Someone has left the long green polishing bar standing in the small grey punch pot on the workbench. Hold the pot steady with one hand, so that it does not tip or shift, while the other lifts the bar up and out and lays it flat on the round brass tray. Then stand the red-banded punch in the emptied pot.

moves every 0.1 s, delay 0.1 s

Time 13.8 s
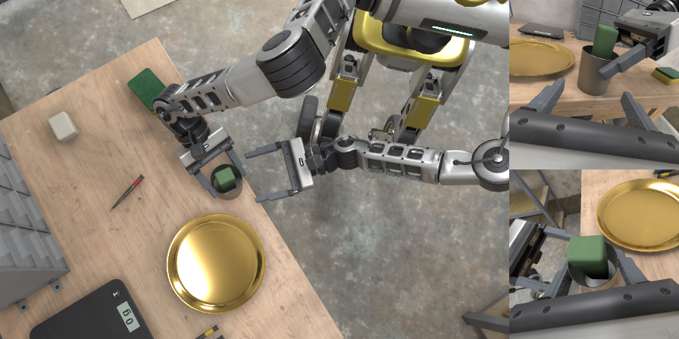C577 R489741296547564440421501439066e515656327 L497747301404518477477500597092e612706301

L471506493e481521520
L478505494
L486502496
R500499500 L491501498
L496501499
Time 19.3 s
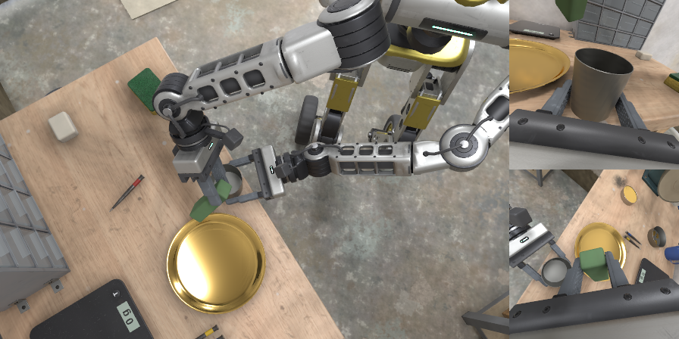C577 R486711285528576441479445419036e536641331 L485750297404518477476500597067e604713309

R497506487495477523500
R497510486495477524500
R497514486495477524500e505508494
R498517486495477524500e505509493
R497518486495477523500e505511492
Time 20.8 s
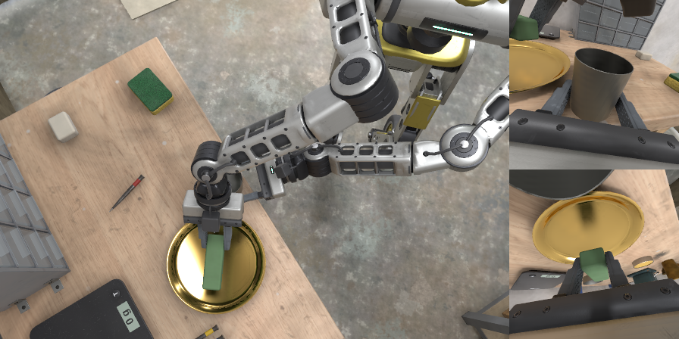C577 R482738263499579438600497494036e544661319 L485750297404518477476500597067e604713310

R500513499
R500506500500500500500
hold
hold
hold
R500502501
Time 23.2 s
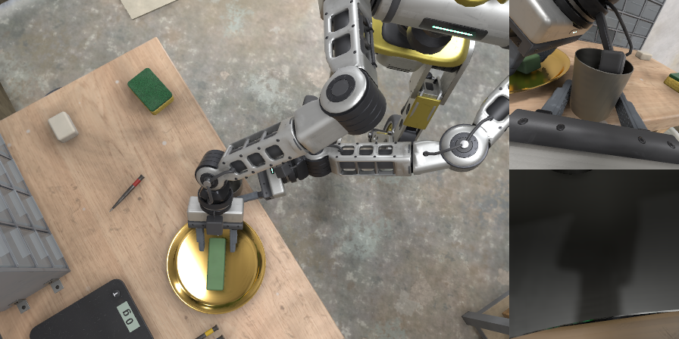C577 R482750263498578437600500497056e541668316 L485750297404518477476500597067e604713309

R500479507
R500470509500499500500
R501468513499494499508
R500472518499488499500
R499479522499480499518e479483508
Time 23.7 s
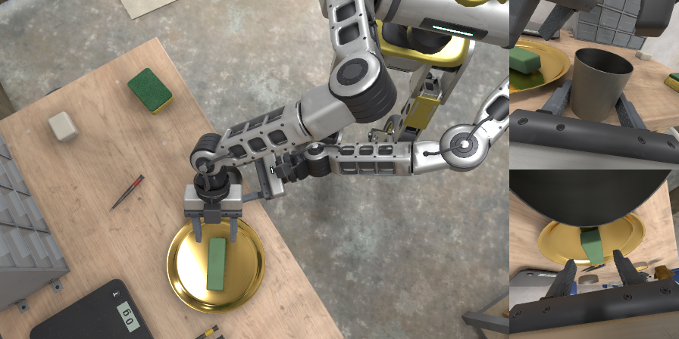C577 R482736269503577437600500505064e542659319 L485750297404518477476500597067e604713309

R499484526498472499500
R499489530498467498511
R499492532498466498500
R498493532498466498500
R498494533498466499500
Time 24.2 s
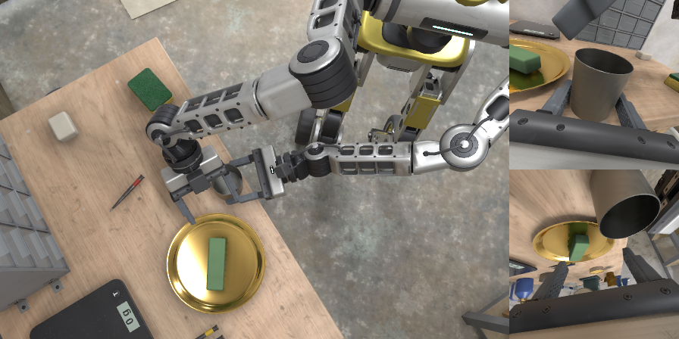C577 R482730285540575447581499559089e524657323 L485750297404518477476500597067e604713309

R498496533498466499500
R498497531498468498500
R497497526498474498500
R498498519499481499500
R500499511499489500500
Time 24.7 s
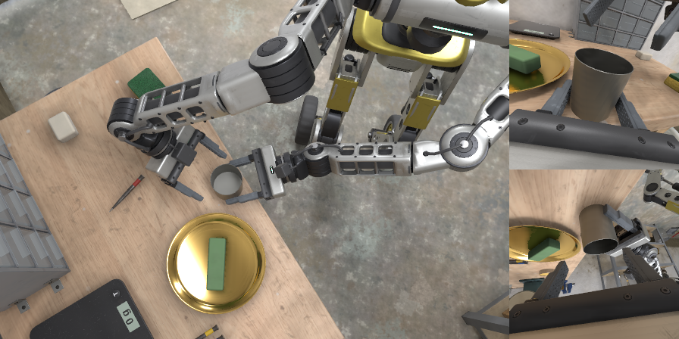C577 R480728300563572472541500591089e511661326 L485750297404518477476500597067e604713309

hold
R500500501500499500500
hold
hold
R504506498
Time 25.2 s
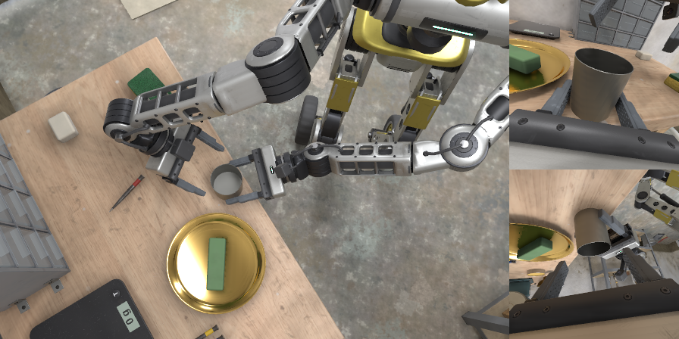C577 R480728301564572474537500593089e511661326 L485750297404518477476500597067e604713310

R508514496
R513521494
R515525494
R514522495
R511517497
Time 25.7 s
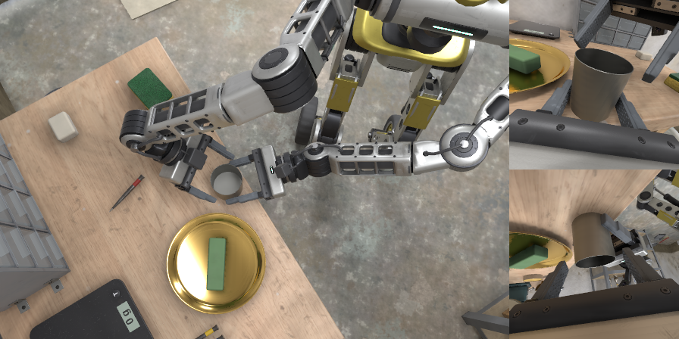C577 R487738298564572474537500593089e514665323 L485750297404518477476500597067e604713310

R507511497
R504507498
R502503499
R501501500
hold
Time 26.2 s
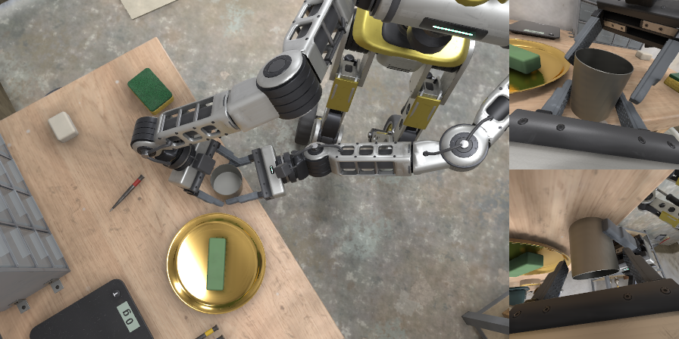C577 R489742297564572474537500593089e516667322 L485750297404518477476500597067e604713310

R500500500500500500472
hold
hold
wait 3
L500500500500500500525
hold
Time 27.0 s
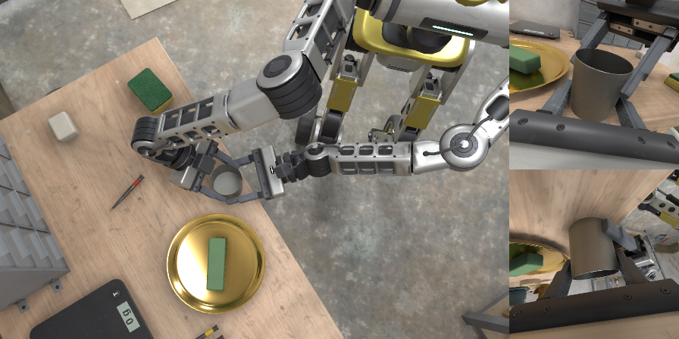C577 R489742298564572474537500593066e516667322 L485750297404518477476500597067e604713310

hold
hold
hold
L501499500
L506498502
L515497503
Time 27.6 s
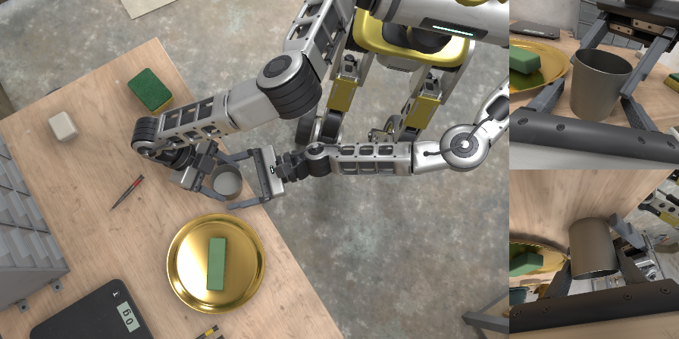C577 R489742297564572474537500593066e516667322 L485749297404518477476500597092e604713309

R500498500 L525496506
R500494500 L534494508
R500487500 L540493510500500500511
R500480500500501500500 L542492510
R498477500500504500500 L538492509500500500518
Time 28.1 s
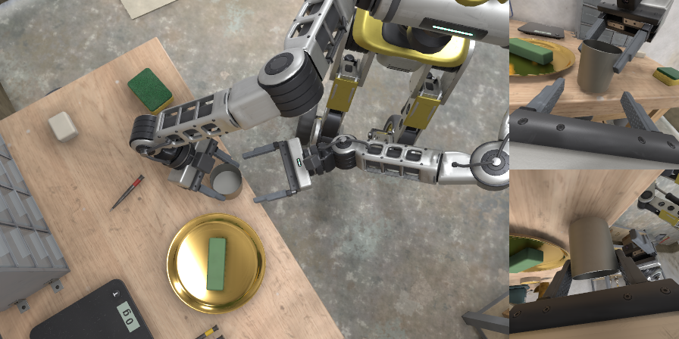C577 R489738297564572474537500593066e516665322 L501747302405518476476500597092e616708299

R496480501500508500500 L530494508
R492486501500513500500 L520496506
R489493501500518499500 L510498503
R487498501500521499500
R486500501500522500500
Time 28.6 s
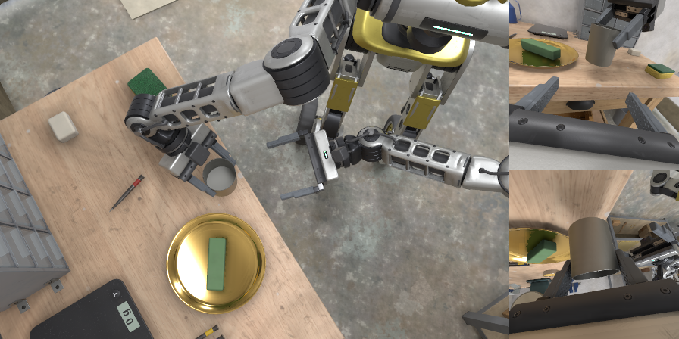C577 R484730298556572458560500580066e518658325 L513744305405518476476500597110e627704293

R486501501500523501500
R486501501500523500500 L500500500
R486500502500523500500
R485500503500523500500
R485500503500523500500e506491503
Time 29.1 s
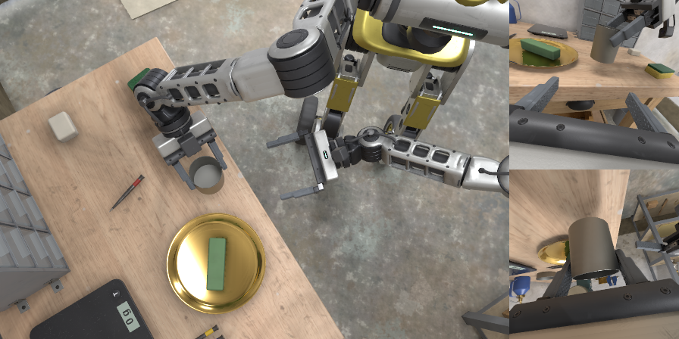C577 R477731299533572438588500547066e520654326 L513744304404518476476500597110e627705293

R485501502500523500500e507492502
R485501503501523500500e509494501
R485500504501523500500
R485500504500523500500
R485500504500523500500
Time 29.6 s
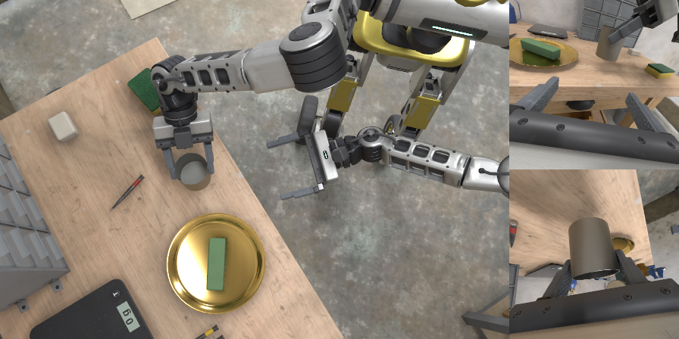C577 R468731301504572431600500506066e524651327 L513744304404518476476500597110e627705293

R486501504500522500500
R486500505500521500500
R489500504500518500500
R492500503500513500500
R496500502500507500500
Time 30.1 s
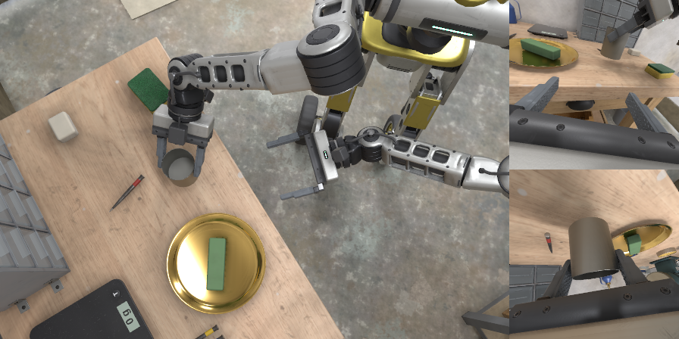C577 R462731303480572433596500471066e530651325 L513744304404518476476500597110e627705293

R498500501
hold
hold
hold
R500507500e496502499
R500515500e494506497
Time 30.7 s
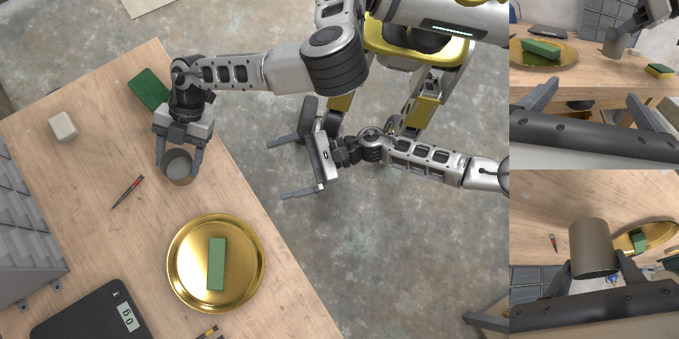C577 R462732303479572434595500469066e530651325 L513744304404518476476500597110e627705293

R500520500e493510495
R500520500e493512495
R501515500e495509496
R500510500e497507497
Re498503499
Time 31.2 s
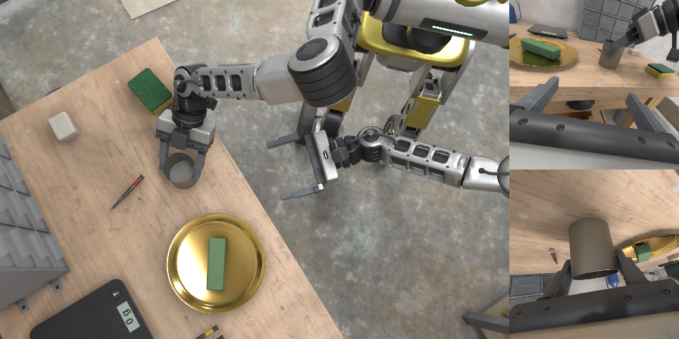C577 R462741303479572434595500469066e527656323 L513744304405518476476500597110e627704293

hold
hold
R500501500500500500523
hold
hold
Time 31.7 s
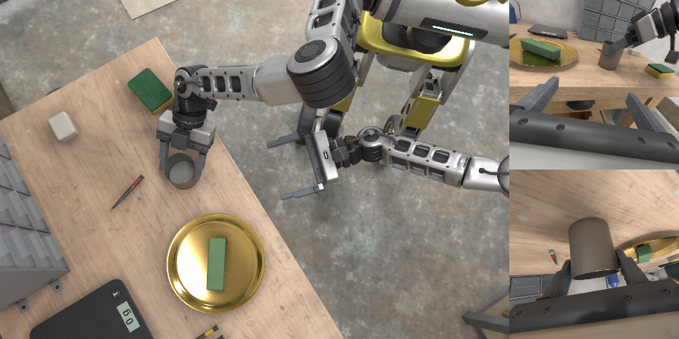C577 R462742303479572434595500470089e527657323 L513744304404518476476500597110e627705293

hold
R500499500
hold
R501495502
R502487504
R502477506
R502469508e511478510
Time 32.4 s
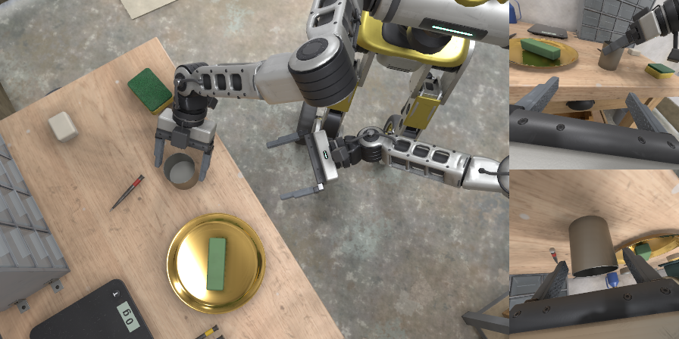C577 R462738304479572434595500470089e529653324 L513744304404518476476500597110e627705293

R500467508502502499500e512477512
R494470506505504497500
R485480501510506494500
R475490495516509491500
R467500492521513489485
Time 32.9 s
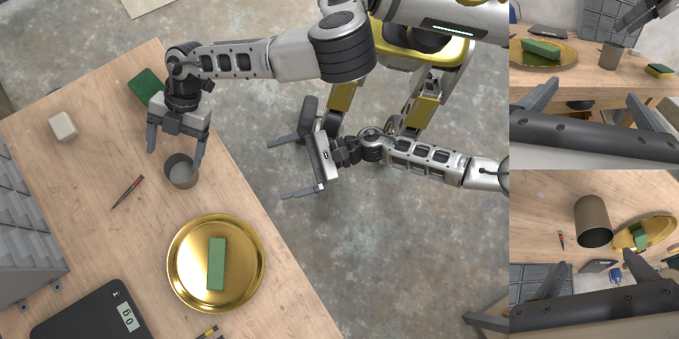C577 R458724306479580443593498463089e532647327 L513744304404518476476500597110e627705293

R463508491523515487500
R464514491522515487460
R467517492520514489469
R473516493517512491488
R480513494513509493500
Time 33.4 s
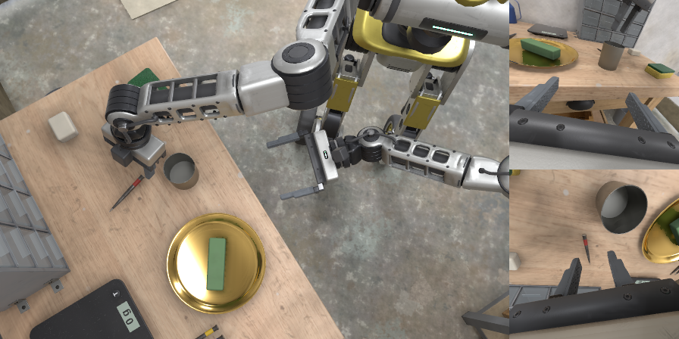C577 R440729302490598483580498440035e514666323 L513744304405518476476500597110e627705293

R487508496508506496500
hold
hold
R501500498500500500500
R500500499
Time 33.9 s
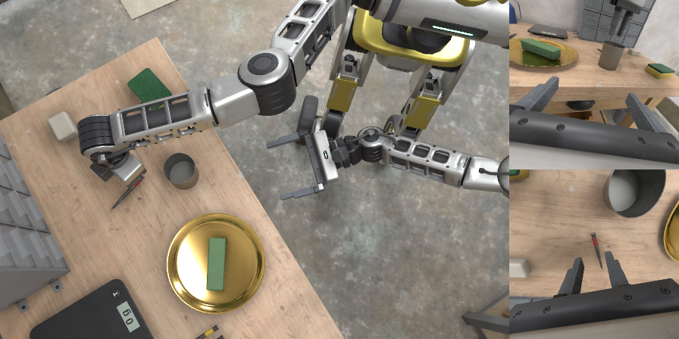C577 R435732301494600494575500434035e507671325 L513744304405518476476500597110e627705293

hold
R500502500
R501509499
R501518500
R501527500500499500500
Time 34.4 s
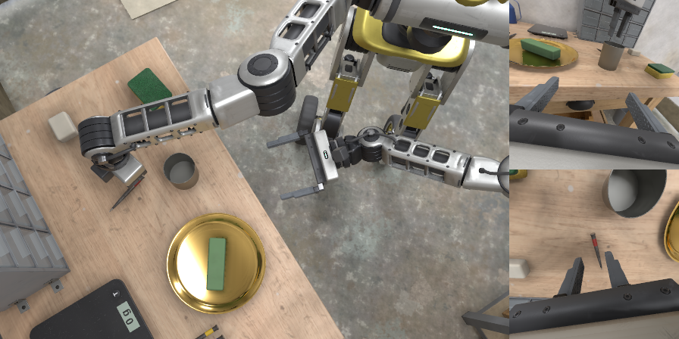C577 R436734301495600494575500434035e507672325 L513744304404518476476500597110e627705293

R501533500
R501533500
R501528501
R501521501
R501514500
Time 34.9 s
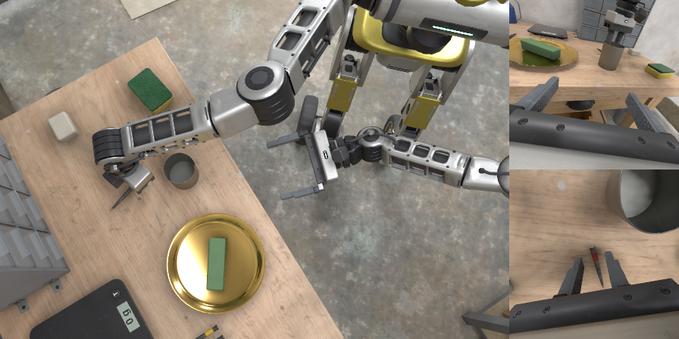C577 R436751301495600494576500435035e507680323 L513744304405518476476500597110e627705293

R501508499
R500505500
R500502500
hold
hold
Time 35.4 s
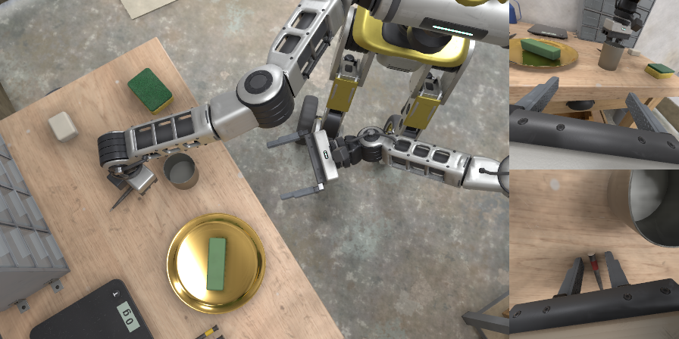C577 R436754301495600494576500435035e507682323 L513744304404518476476500597110e627705293

R500501500500500500464
hold
hold
hold
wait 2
R500495500
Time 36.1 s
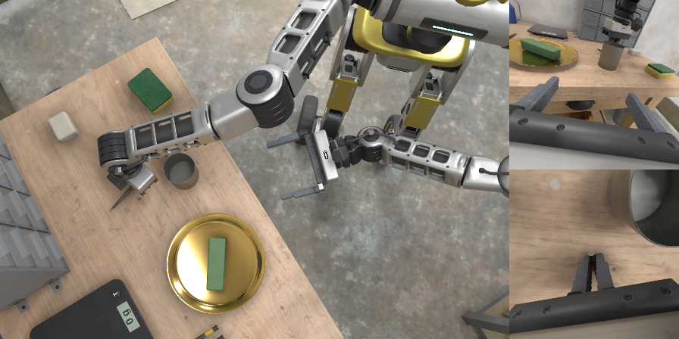C577 R436754301495600494576500435009e507682323 L513744304404518476476500597110e627705293

R500486500
R500473500
R500463500
R500458500500501499500
R501458500500502498500
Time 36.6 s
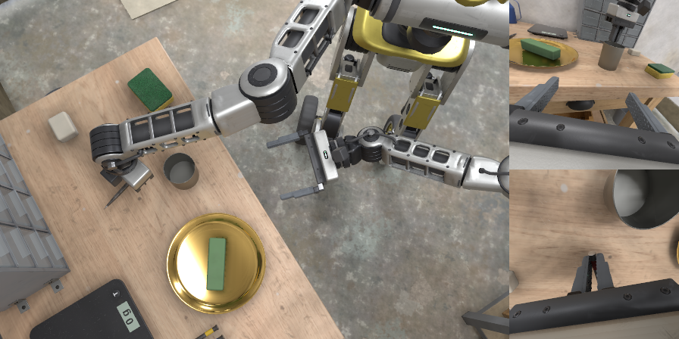C577 R436739301495600494575500434009e508674324 L513744304404518476476500597110e627705293

R505464500498507494500
R508470501497512490500
R511478500496517486500
R514482499495520482500
R515484498495522480500
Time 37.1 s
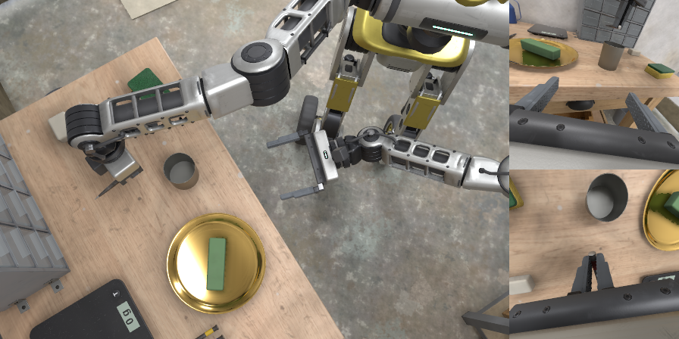C577 R441724301513598487556482419009e503667329 L513744304404518476476500597110e627705293

R514484499495522480500
R515484498495522481500
R515484498495523481500
R514483498495523481500
R513483498494523480500
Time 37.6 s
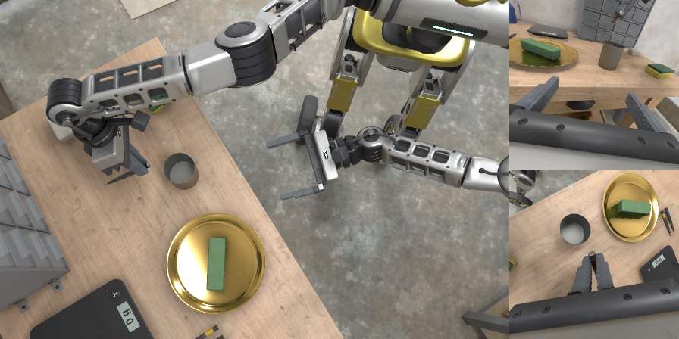C577 R449715300538587467508462408009e498662335 L513744304404518476476500597110e627705293

R512485497494522480500
R512487497495522481500
R511491497495522481500
R512493497495522481500
R511496498495522481500
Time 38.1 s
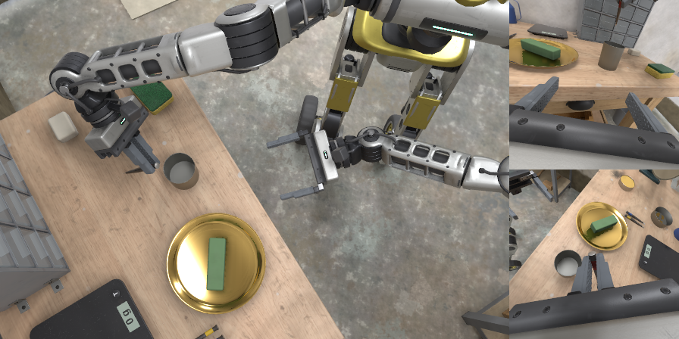C577 R455709298546566441456460420009e499655338 L513744304404518476476500597110e627705293

R510496498495522481500
R509497498495522480500
R509497498495522481500
R509497498495522481500
R508497498495522481500
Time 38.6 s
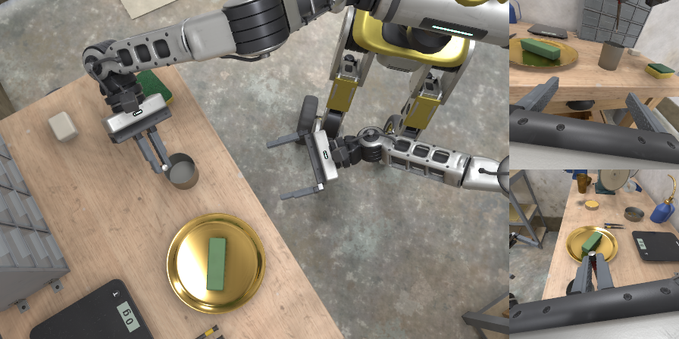C577 R460708297538546420419474447009e502650340 L513744304404518476476500597110e627705293

R507497499495521482500
R507497499496519483500e508485508
R505498499497515487500
R503499500498510492500
R501500500499504496500
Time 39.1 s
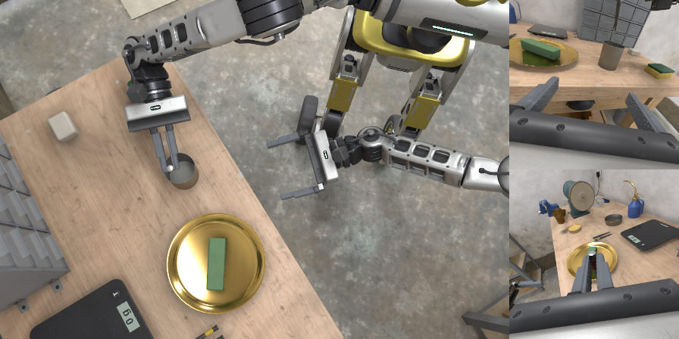C577 R463707297518530407402499480009e507642343 L513744304404518476476500597110e627705293

hold
R500500500500500500500
hold
hold
R500507500
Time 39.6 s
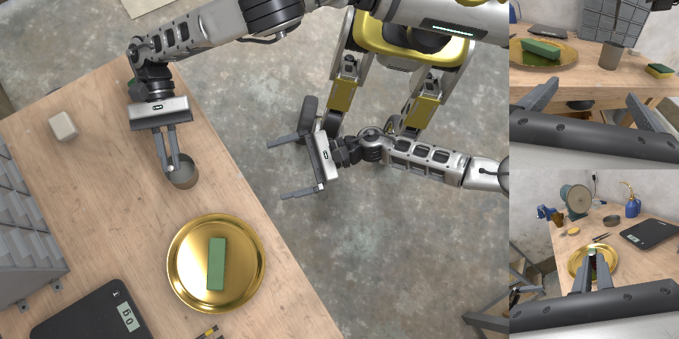C577 R464707296518530406402500481009e507642343 L513744304404518476476500597110e627705293

R500516500
R499527500
R500534500
R500535500
R500533500501501500500
